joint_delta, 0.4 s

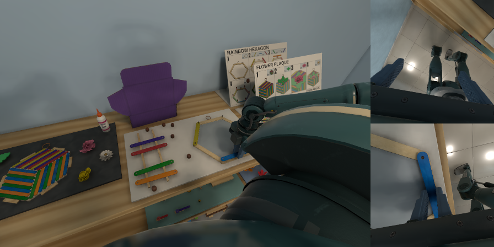R joints 71 107 -101 125 -103 63 -49, 236 -453 38, 0 1 -100, -94 35 0, 17. L joints -13 127 45 132 -45 85 -121, 275 220 332, 0 0 -100, 0 -100 0, 110. Torso joints 411. Base. Head -41 42. Camera 92 -55 525, 56 -49 -67, -66 -75 0

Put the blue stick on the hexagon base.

R491490488492489481507494 B500500500
